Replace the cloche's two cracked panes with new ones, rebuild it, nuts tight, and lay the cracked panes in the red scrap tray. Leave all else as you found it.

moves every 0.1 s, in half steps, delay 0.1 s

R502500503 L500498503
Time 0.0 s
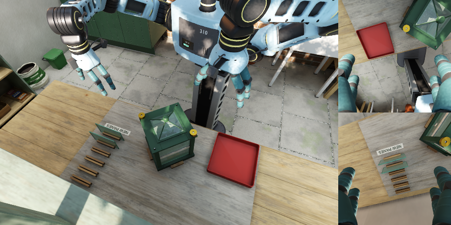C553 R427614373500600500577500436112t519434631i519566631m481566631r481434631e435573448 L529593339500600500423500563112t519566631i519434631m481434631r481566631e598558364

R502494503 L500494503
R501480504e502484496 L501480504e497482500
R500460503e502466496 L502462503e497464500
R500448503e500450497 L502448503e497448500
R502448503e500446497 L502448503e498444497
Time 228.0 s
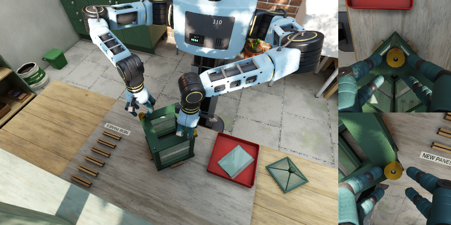C553 R462648364500600500400500493034t519475631i519525631m481525631r481475631e424588430 L508648339500600501482501402035t519525631i519474631m481475631r481524631e581579357

R481498491500338500500e501506497 L507498477500338500500
R483498487500338500500e506502490 L514500480500338500500
R487498482500338500500 L519500482500338500500e497480506
R491500480500338500500 L521500485500338500500
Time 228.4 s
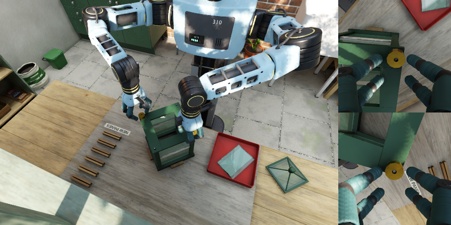C553 R459648362500600500439500421034t519475631i519525631m481525631r481475631e424588430 L509648335500600500562500421035t519525631i519474631m481475631r481524631e581577358

R494500478500346500500 L523500489500346500500
R500500484500384500500 L519500493500386500500
R501500490 L512498497500432500500
L507498500
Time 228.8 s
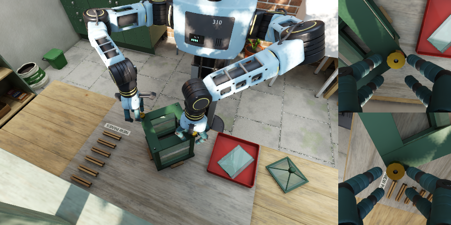C553 R458648359500600501509501400034t519475631i519525631m481525631r481475631e425590428 L512648333500600500599500484035t519525631i519474631m481475631r481524631e582574359

L504498502
hold
hold
hold
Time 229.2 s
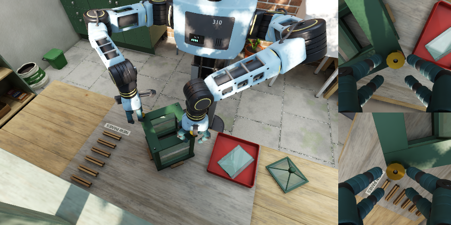C553 R458648358500600500517500401034t519475631i519525631m481525631r481475631e425590428 L512648333500600500600500492035t519525631i519474631m481475631r481524631e582573359

hold
hold
L503500501
R503498501
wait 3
Rt500505500i500494500m500495500r500505500 L503498501500502500500t500494500i500506500m500505500r500496500
R502500503500504500500t500510500i500490500 L503498501500504500500t500490500i500511500m500510500
R502500503500508500500i500495500m500495500 L501498502500508500500t500495500i500505500r500496500
R503500505500518500500t500504500i500500499m500495500r500505500 L499500503500516500500t499500500i500505500m500504500r500496500
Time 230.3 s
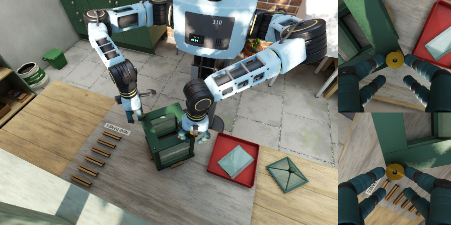C553 R458648358500600500515500401023t519481631i519520632m481521631r481480631e425590428 L512648333500600500599500490023t519519632i519480632m481482631r481521631e582574359

R504500511500556500500t500498500i500501499m500495500r500505500 L494500506500556500500t500501499i500500499m500503500r500496500
R505500516498598501500t500501500i500498500m500498500r500502500 L486500508500598500500r500496500
R508498521498634501500t500509497i500485496m500489496r500511496 L484500512500634500500t500499500i500502499m500501500r500501500
R511498523500652500500t500518493i500473490m500478490r500522490e494490513 L484500516500652500500t500490497i500515495m500512495r500489496
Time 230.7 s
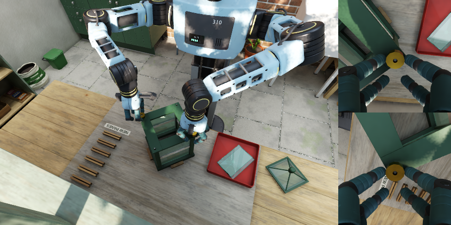C553 R458648360500600500476500403022t519481631i519520631m481516631r481484631e425590429 L510648333500600500588500453025t519521631i519480631m481484631r481517631e581576358

R516498523500660500500t500523489i500467483m500471483r500529483 L485498522498660501500t500482494i500527489m500523489r500478490
R519498521500662500500m500478487r500522487 L489498525498662501500t500478490i500533483m500529483r500470484
R524498516500664500500t500523490i500468483 L495498526500664500500m500521487r500478487
R525496511500664500500 L500498528500664500500t500478490i500532483m500519489r500480489
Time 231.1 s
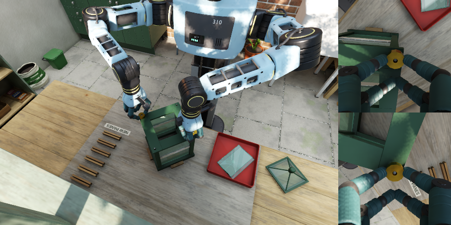C553 R461648363500600500412500452018t519483630i519518631m481505626r481495626e424588430 L508648336500600500524500403019t519518630i519483630m481496626r481507627e581579357

R526496505500664500500e507488489 L506498526500664500500r500481489e507512496
R526496501500664500500e513484483 L511498526500664500500
R525498495500664500500 L516498523500662500500
R523498491500660500500 L519498521500658500500
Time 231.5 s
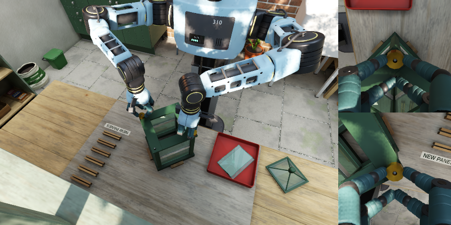C553 R464648363500600500406500535018t519483630i519518631m481505626r481495626e425586429 L509648340500600500442500419019t519518630i519483631m481496626r481507627e583580357

R517498490500638500500 L519498517500636500500
R513498490500610500500 L516498511500610500500
R509498492498588501500 L514498508500588500500
R507496491498576501500 L513498506500576500500
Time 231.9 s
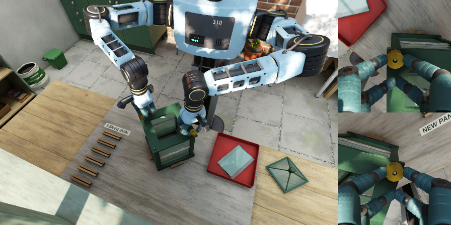C553 R467648361500600500447500585018t519483630i519518631m481505626r481495626e427586427 L511648342500600500405500470019t519518630i519483631m481497626r481507627e586582356

R505496493498572501500t500520491i500471485m500485492r500515492 L512498505500572500500
R505496493500572500500t500514495i500479491m500493497r500507497 L512498505500570500500
R502498492500570500500t500511497i500484494m500498500r500502500 L513498502500570500500
R502498492500570500500e511492487 L513498502500570500500
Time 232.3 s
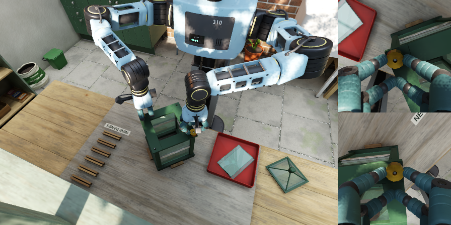C553 R467648360500600500482500598019t519483631i519518631m481506627r481494627e428585425 L513648342500600500400500507019t519518630i519483631m481497626r481507627e588583355

R502498492500570500500m500497499r500503499 L513498502500570500500
R500498493500570500500t500511496i500484494 L512498500500570500500
R499498491500570500500i500485495m500498499r500502499 L512498500500570500500
R498498492498570501500m500497499 L511498498500570500500
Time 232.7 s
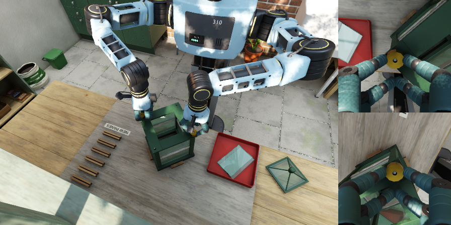C553 R467648358501600500518500598019t518483631i519518631m481507627r481493627e429584424 L515648341501600500410500543019t519518630i519483631m481497626r481507627e590584355

R498498492498570501500t500512496i500483493m500495498r500504498 L511498498500570500500
R497498495500568500500t501513496i500480492m500493497r500507497 L510498497500566500500i500533482e504502500
R497498495500556500500t501514494i500478490m500491495r500509495 L508498498500556500500
R498498497500544500500t501516493i499476489m500490494r500510494 L506498499501542502500
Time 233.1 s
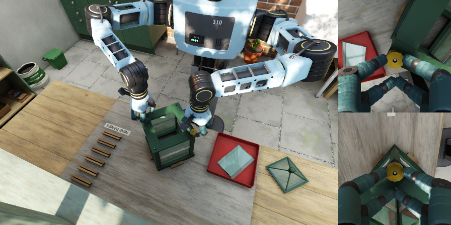C553 R467648356500600500551500586019t518483631i519518631m481506627r481494627e430584424 L516648340501600500430500571019t519518630i519483631m481497626r481507627e591585355

R499498498501532502500i499475488m500489494r500511494 L504498500501532502500
R503498505500492500500t501516494i499475489m500490495r500510495 L500498504500492500500
Ri499475489
hold
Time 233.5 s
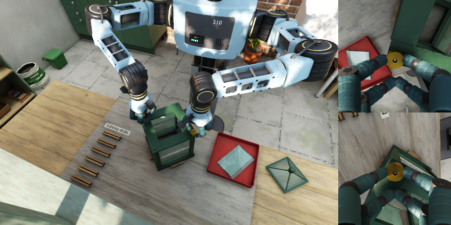C553 R466648356500600500556500583019t518483631i519518631m481505627r481494627e430584423 L516648340501600500434500575019t519518630i519483631m481497626r481507627e591585355

hold
hold
L504498502498520501500
L506498499499540503500
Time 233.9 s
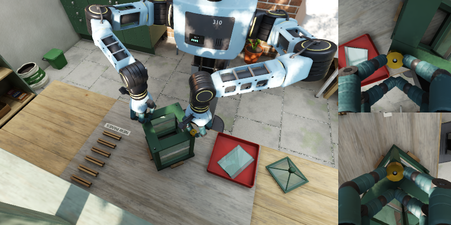C553 R467648356500600500552500585019t519483631i519518631m481506627r481494627e430584423 L516648340501600500432501574019t519518630i519483631m481497626r481507627e591585355

L507498496499558503500
L506498494501566502500
L506498494500570500500
L505498493500570500500
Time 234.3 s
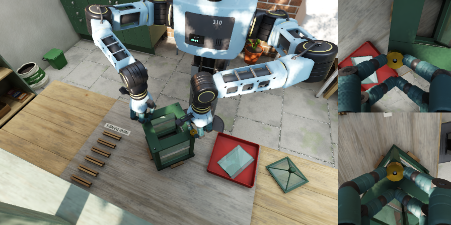C553 R467648356500600500552500585019t519483631i519518631m481506627r481494627e430584423 L517648339500600500459500591019t519518630i519483631m481497626r481507627e592586355

L503498494500570500500
L503498494500570500500
L501498495500572500500
L500498493500572500500
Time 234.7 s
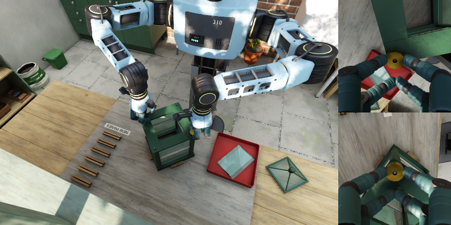C553 R467648356500600500552500585019t519483631i519518631m481506627r481494627e430584423 L517648337500600500495500600019t519518630i519483631m481497626r481507627e592587354

L499498494501572502500
L499498494501570502500
L497498495501570502500
L497498495500570500500t500480491i501533481
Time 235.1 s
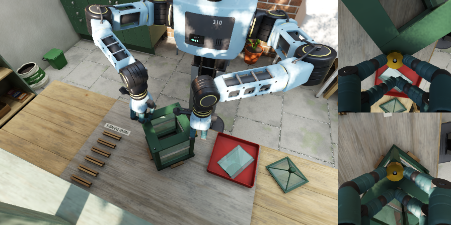C553 R467648356500600500552500585019t519483631i519518631m481506627r481494627e430584423 L517648336500600500531500595019t519518630i519483631m481497626r481507627e592588354

L495498496500572500500e487498501
L493498495500572500500
L494498497500572500500
L492498498500568500500
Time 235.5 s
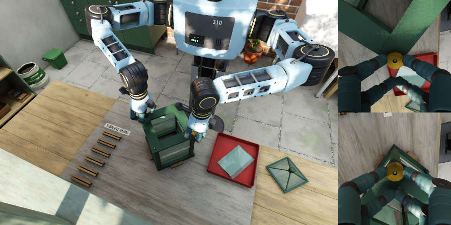C553 R467648356500600500553500585019t519483631i519518631m481506627r481494627e430584423 L516648334500600500564500577019t519518630i519483631m481497626r481507627e590588354

L495498499500550500500
L497498502
hold
hold
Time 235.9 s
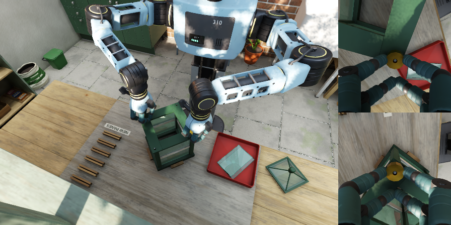C553 R467648356500600500552500585019t519483631i519518631m481506627r481494627e430584423 L515648334500600500579500562019t519518630i519483631m481497626r481507627e589589354

hold
hold
R498498501500518500500 L500498504500500500500
R497498499498534501500
R497498499498534501500 Li501533481
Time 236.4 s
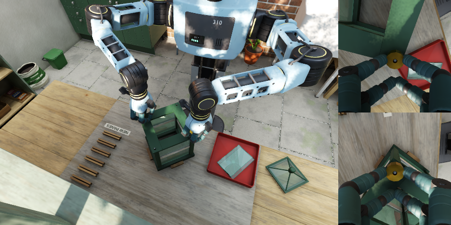C553 R467648356500600500555500583019t519483631i519518631m481506627r481494627e430584423 L515648334500600500579500561019t519518630i519483631m481497626r481507627e589589354

hold
hold
hold
Li501534481
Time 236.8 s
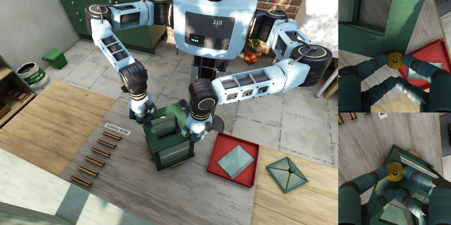C553 R466648356500600499565500576019t519483631i519518631m481506627r481494627e430584423 L515648334500600500579500561019t519518630i519483631m481497626r481507627e589589354

R502498503500502500500t500515494i499475488 Li501534481
Lt500480492i501533481
Li501533481
R499498503500504500500t500516494i499475488m500489494r500511494 Li501534481
R498498501500522500500i499474488 Li501533480
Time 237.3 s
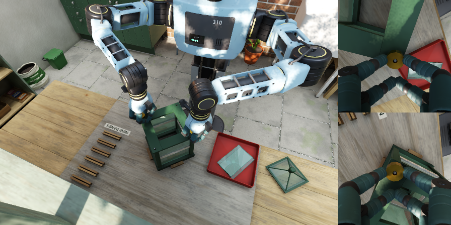C553 R466648356500600500566500575019t519483631i519518631m481506627r481494627e430584423 L515648334500600500579500561019t519518630i519483631m481497626r481507627e589589354

R496498500500542500500 Li501533480
R494498497500558500500t500514495i499477490m500492496r500508496 Li501533480
R492498498500566500500t500516494i499475489m500490495r500510495 Li501533481
R490498499500570500500i499474487m500489494r500511494 Li501533481
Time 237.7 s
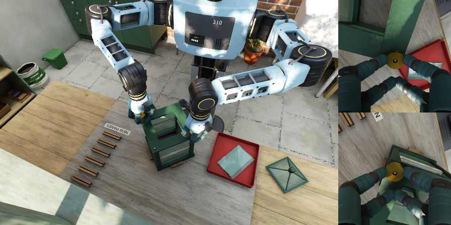C553 R465648355500600500580500561019t518483631i519518631m481506627r481494627e430584423 L515648334500600500579500561019t519518630i519484630m481497626r481507627e589589354

R490498499500572500500t501511496i499481492m500496498r500504498 Li501533481
R488498500500572500500t501513495i498479491m500494497r500506497e506492494 Li501533481
R489498502500572500500t501515495i498477490m500492496r500509496 Li501533481
R489498502501572502500t501517493i498474487m500488494r500512494 Li501533481
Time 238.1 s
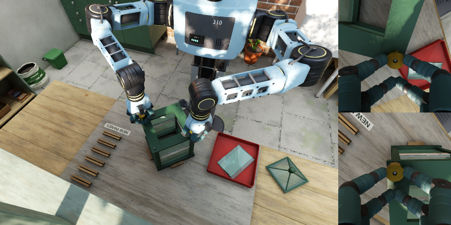C553 R464648354500600500596500528019t518483631i519518631m481506627r481494627e430583423 L515648334500600500579500561019t519518630i519484630m481497626r481507627e589589354

R488498503501574502500i498473487 Li501533481
R489498504500574500500i498474487 Li501533481
R489498504500572500500t501516494i498474488m500489495r500511495 Li501533481
R490498506500558500500i498475488 Li502533481
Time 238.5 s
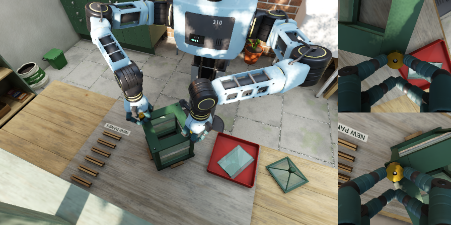C553 R462648354500600500600500490019t518483631i519518631m481506627r481494627e430582424 L515648334500600500579500561019t519518630i519483630m481497626r481507627e589589354

R502498503500488500500i498475488 L502498503500500500500i502533481
Ri498474488m500489494 Li502533481
Ri498474488 Li502533480
Ri498474488 Li502533481
